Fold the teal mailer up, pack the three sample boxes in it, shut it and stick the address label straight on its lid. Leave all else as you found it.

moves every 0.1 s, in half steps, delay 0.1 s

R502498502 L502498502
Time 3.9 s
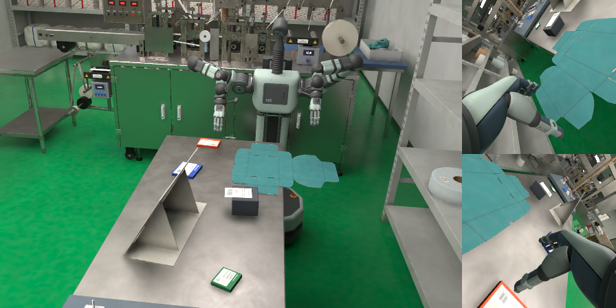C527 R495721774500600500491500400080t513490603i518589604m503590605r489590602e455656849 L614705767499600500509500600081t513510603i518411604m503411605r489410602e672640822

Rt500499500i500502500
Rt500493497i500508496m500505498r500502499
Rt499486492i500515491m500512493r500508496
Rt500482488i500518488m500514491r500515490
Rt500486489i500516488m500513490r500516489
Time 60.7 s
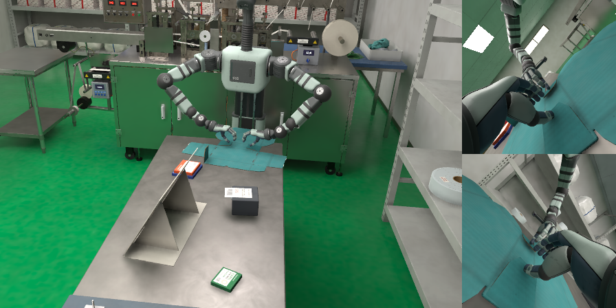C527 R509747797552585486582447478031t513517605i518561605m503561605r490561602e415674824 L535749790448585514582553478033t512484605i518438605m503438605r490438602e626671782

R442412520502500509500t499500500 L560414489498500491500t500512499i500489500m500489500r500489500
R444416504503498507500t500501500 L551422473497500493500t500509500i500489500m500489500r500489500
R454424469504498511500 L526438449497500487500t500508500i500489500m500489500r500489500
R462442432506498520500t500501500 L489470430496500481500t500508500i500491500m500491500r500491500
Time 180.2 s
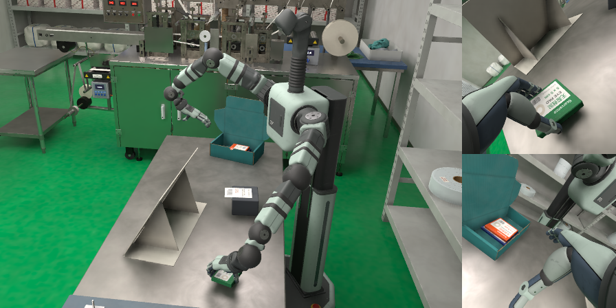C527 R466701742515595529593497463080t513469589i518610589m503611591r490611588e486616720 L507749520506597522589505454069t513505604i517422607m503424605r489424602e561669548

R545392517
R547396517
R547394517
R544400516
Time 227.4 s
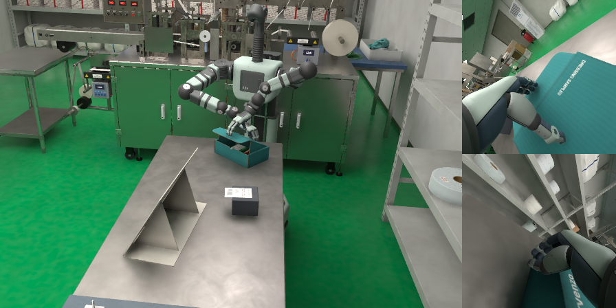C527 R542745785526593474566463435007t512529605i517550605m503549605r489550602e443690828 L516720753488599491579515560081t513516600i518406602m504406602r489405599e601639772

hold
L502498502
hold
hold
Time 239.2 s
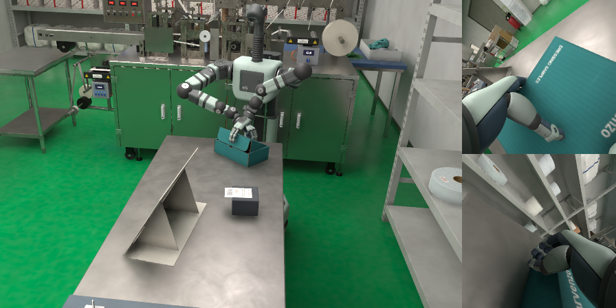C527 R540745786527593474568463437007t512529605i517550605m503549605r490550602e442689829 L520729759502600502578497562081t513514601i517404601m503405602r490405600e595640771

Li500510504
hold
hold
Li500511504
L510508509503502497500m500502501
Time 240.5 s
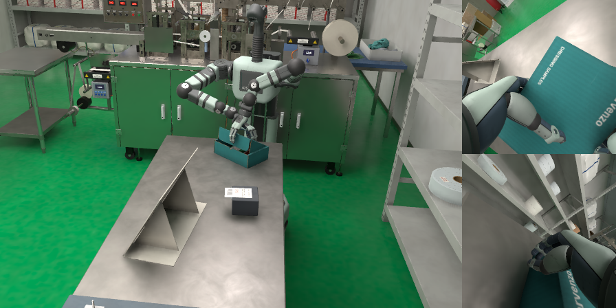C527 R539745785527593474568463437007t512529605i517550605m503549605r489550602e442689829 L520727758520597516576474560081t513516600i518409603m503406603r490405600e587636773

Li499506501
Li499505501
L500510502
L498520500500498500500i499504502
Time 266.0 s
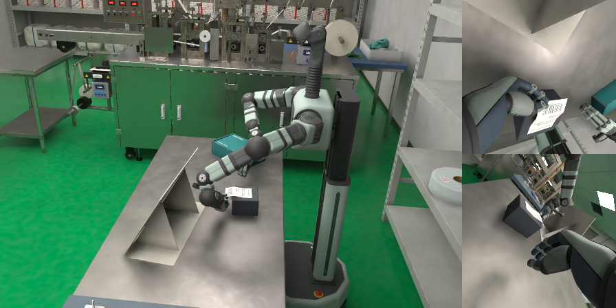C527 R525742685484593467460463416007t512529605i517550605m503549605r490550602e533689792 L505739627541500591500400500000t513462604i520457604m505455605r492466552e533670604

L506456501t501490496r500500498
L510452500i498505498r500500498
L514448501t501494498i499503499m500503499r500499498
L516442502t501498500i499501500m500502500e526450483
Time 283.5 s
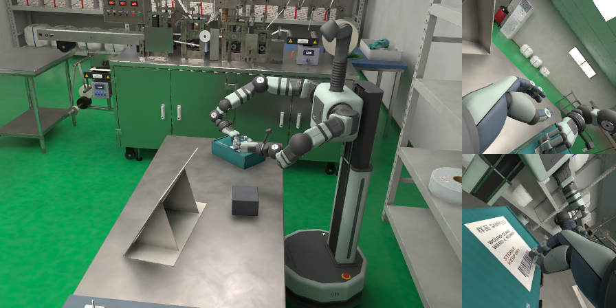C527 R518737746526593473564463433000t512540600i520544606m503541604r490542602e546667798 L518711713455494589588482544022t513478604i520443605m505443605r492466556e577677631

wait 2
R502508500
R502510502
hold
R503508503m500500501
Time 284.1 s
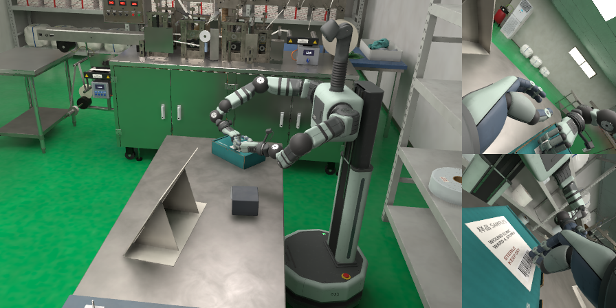C527 R517737746526593473564463433000t512540600i520544606m503541604r490542602e546668798 L518711713455494589588482544022t513478604i520443605m505443605r492466556e577677631

R505498503
R511488507
R521490517
R529496525
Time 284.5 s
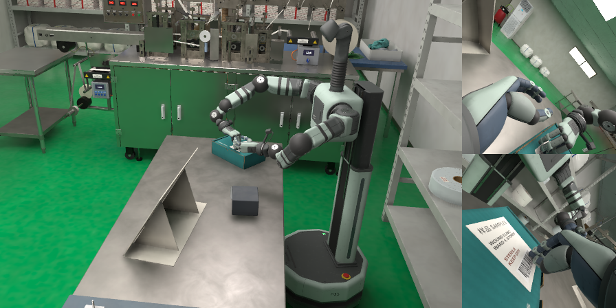C527 R518736746526593474564463433000t512540600i520544606m503541605r490542602e547666799 L518712713455494589588482544022t513478604i520443605m505443605r492466556e577677631

R522508519
R510514509
R502512500
R502508500
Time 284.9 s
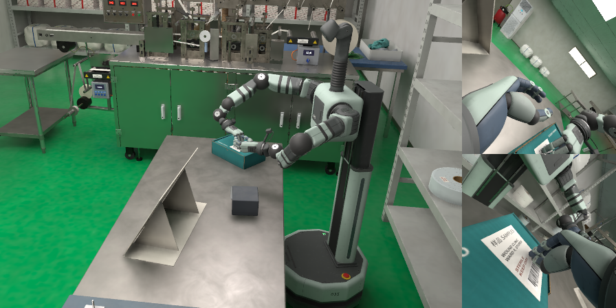C527 R522736750526593473564463433000t512540600i520544606m503541604r490542602e548665804 L518711713455494589588482544022t513478604i520443605m505443605r492466556e577677631

R503498503
R508488508
R521490517
R530496523
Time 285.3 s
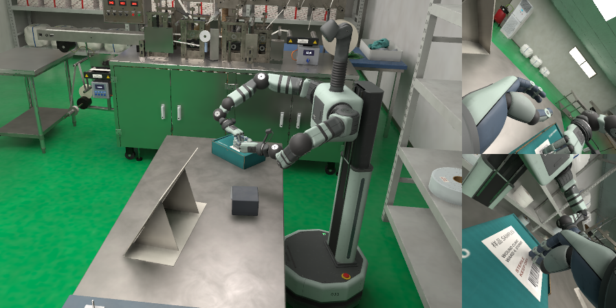C527 R522736750526593473564463433000t512540600i520544606m503541605r490542602e548664805 L518712713455494589588482544022t513478604i520443605m505443605r492466556e577677631

R523506517i500499500
R508514508
R502512500
R500510500
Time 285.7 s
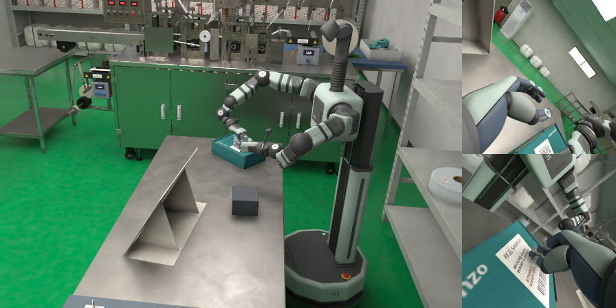C527 R526736754526593473564463433000t512540600i520544606m503542605r490542602e550662809 L518711713455494589588482544022t513478604i520443605m505443605r492466556e577677631

hold
hold
R502476500t497493502i500504501m500505502r499505501 L495492487t500505500i500496500m500496500
R505442503t497475504i501522502m499526504r498526503 L490484471t500508500i500493500m500492500
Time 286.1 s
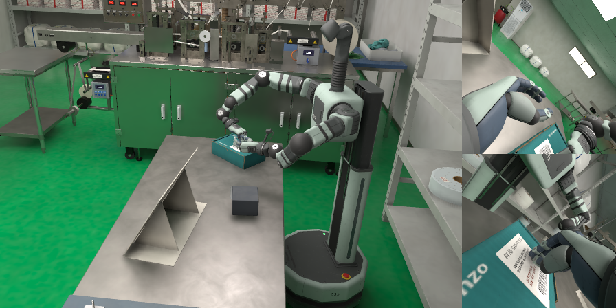C527 R526736754526593473564463433000t512540600i520544606m503542604r490542602e549662809 L518711713455494589588482544022t513478604i520443605m505443605r492466556e577677631

R516424520t495449500i503542499m499544501r498546499 L492478463t500511500i500490500m500489500
R530432540t500449495i500543495m500547494r501544495 L496480464498502500500t500511500i500489500m500489500
R540440560i499531492 L494480464t500512500i500489500m500489500
R543446571t502484494i496516494m501515494r502513495 L492480465t500512500i500489500m500489500
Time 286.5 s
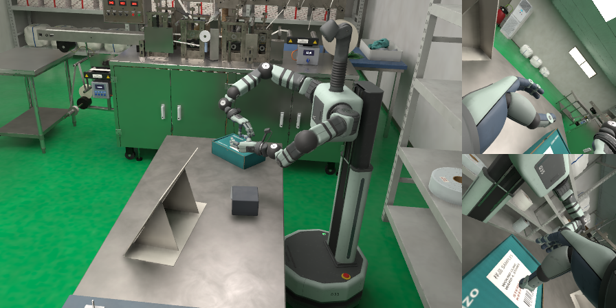C527 R529722759526593474564463433080t509490601i522586605m503588605r488588602e554653816 L516708705455495589588482543046t513490604i520431605m506431605r492466556e581671626

R544448576t502494498i497510495r501507497 L490480465t500510500i500490500m500490500e528484478
R544448576t505498500r500504498 L490480463
R545448574t502500500m500501500 L490480461
R542450567t504500500i500504498 L492482465
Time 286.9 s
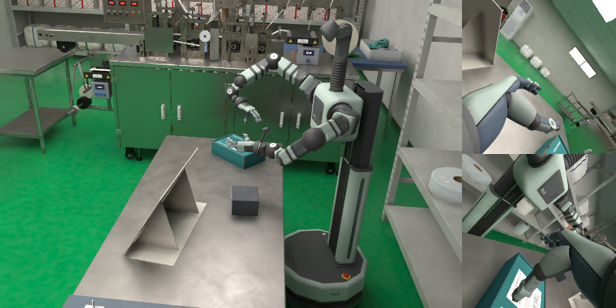C527 R538711776525593473564463433080t513481598i518596601m503597601r490598598e565643827 L513703697455495589588482543069t513501604i520420605m506420605r492466556e587667621

R529468544t499500500i500504498 L497486479
Ri500503498 L500494492
Rt499501500i499499499
hold
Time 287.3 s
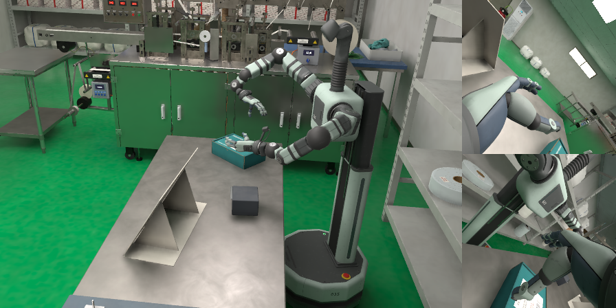C527 R543706783526593473564463433080t513481598i518599600m503598601r489598597e572636831 L512701693455494589588482543070t513502604i520419605m506419605r492466556e591664619

hold
hold
L506498501
L506498501
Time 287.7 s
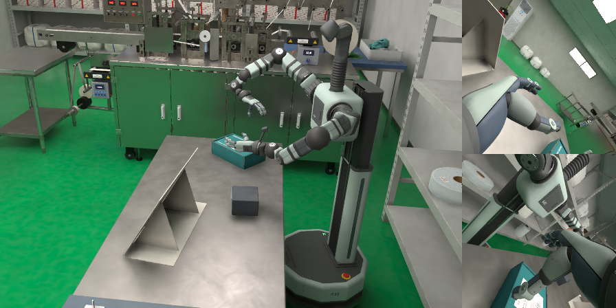C527 R542706783526593474564463433080t513482599i517597599m503598601r489598597e572636831 L512701693455494589588482543070t513502604i520419605m506419605r492466556e591664619

hold
hold
hold
hold
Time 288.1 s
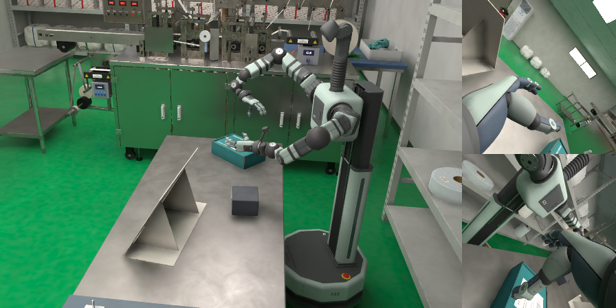C527 R542706783526593474564463433080t513482599i517597599m503598601r489598597e572636831 L512701694455495589588482543070t513502604i520419605m506419605r492466556e591664619

hold
hold
hold
hold
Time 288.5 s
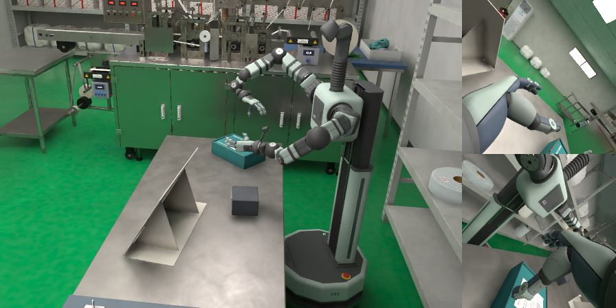C527 R542706783526593474564463433080t513482599i517597599m503598601r489598597e572636831 L512701694455494589588482543070t513502604i520419605m506419605r492466556e591664619

done
